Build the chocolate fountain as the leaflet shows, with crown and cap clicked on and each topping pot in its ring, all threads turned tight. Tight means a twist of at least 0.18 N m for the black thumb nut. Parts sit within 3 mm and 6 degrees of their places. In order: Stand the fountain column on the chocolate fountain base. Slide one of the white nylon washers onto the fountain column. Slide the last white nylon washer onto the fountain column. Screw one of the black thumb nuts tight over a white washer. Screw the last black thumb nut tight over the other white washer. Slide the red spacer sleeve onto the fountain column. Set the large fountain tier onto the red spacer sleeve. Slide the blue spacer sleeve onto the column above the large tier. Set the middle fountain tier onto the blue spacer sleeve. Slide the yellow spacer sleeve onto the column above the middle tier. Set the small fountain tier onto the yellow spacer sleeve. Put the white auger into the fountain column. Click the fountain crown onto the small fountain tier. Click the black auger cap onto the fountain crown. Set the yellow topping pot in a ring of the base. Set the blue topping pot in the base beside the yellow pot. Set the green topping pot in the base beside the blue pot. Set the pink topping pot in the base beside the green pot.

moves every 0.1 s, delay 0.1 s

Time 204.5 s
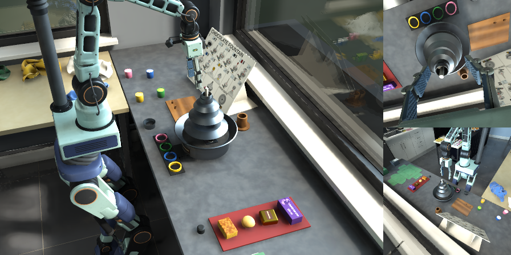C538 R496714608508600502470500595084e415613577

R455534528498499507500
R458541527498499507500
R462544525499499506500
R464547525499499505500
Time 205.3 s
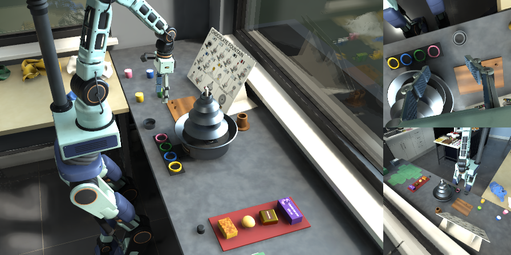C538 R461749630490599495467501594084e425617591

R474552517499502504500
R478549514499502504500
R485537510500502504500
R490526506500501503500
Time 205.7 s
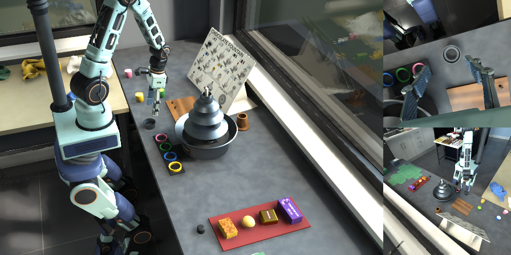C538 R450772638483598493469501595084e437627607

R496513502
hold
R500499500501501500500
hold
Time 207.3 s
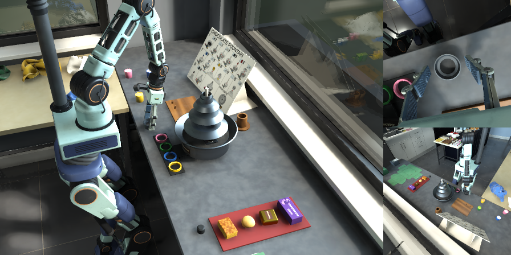C538 R446791639480598494470500596082e448640618

R500500500500500500460
R500500500500500500460
R500500500500500500490
R500500500500500500490
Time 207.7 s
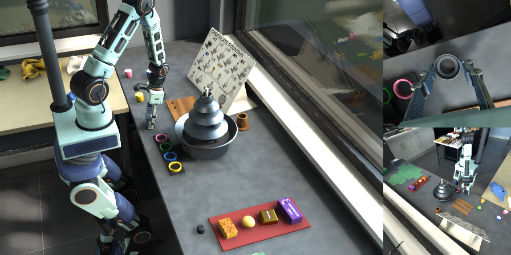C538 R446791639480598494470500596057e448640618

R500500500500500500490
R500498500
R503491499
R507481497500500501500
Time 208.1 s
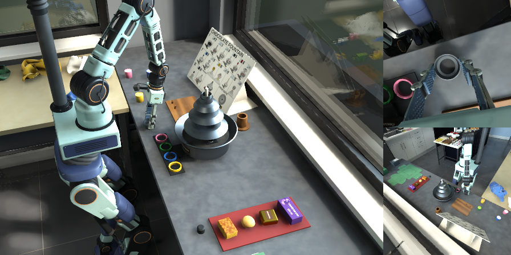C538 R446790639480598494470500596057e448639618

R515466494
R521455492
R526449490499501501500
R528449488
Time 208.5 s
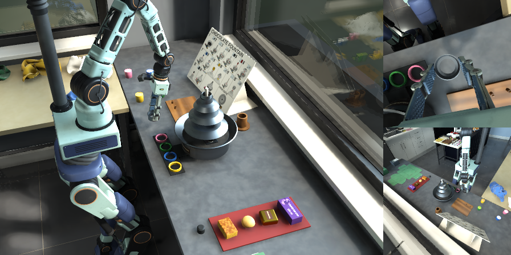C538 R453774636480598494471499596057e443631608

R529449488
R529449487
R530449486
R531450485
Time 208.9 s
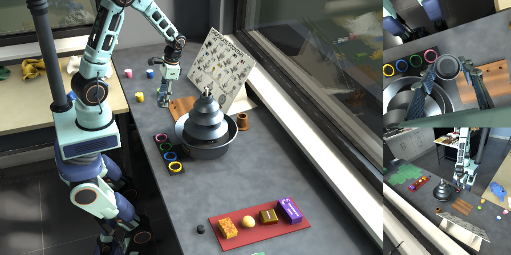C538 R466752630479598494471500596057e435622596

R533451484
R533452483
R534454482
R536455480500500500500
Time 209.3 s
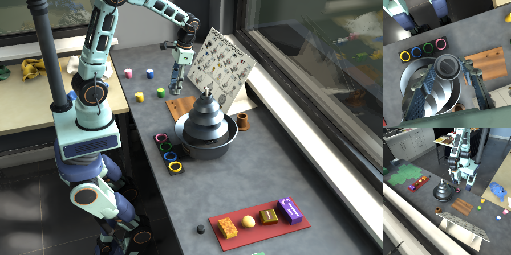C538 R480730623479598494471500596057e431618588

R539458478
R540462476500500499500
R541470475
R540481475
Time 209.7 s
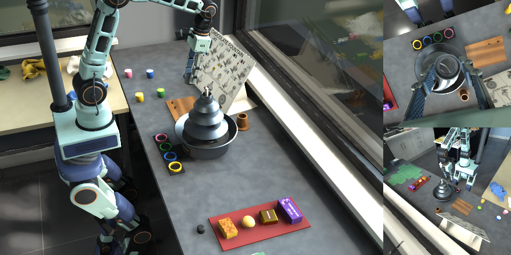C538 R496713614480598494471500596057e433619585

R535496478
R528508482
R516515489
R508517495
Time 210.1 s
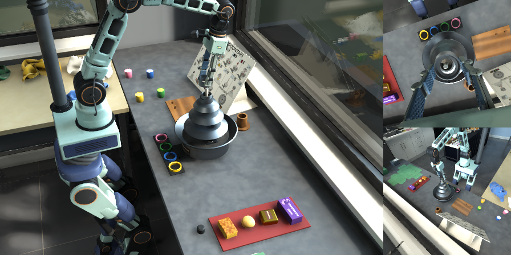C538 R510712605479598494471500596057e442623585

R502518498
R500517500
R499511500
hold
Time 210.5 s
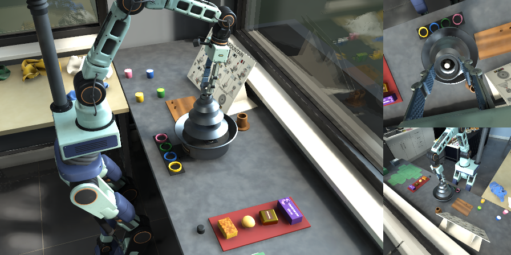C538 R511720604480598494471500596057e445624585

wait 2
R500500500
R500501500
R500502500
R500503500
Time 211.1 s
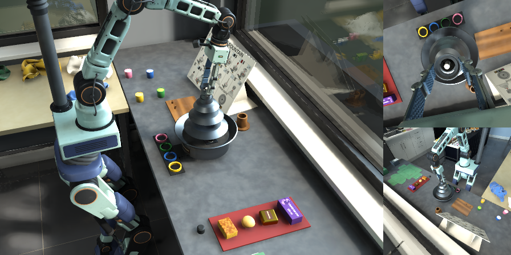C538 R511720604480598494471500596057e445624586

R500504500
R500505500
R500505500
R500504500
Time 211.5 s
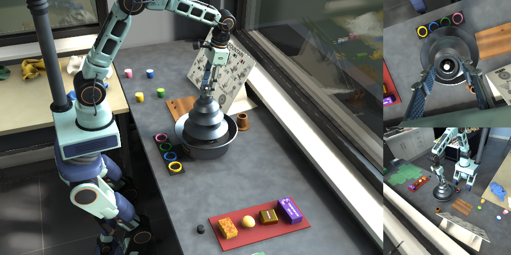C538 R511722604480598494471500596057e446625586

R500504500
R500505500
R500505500
R500505500
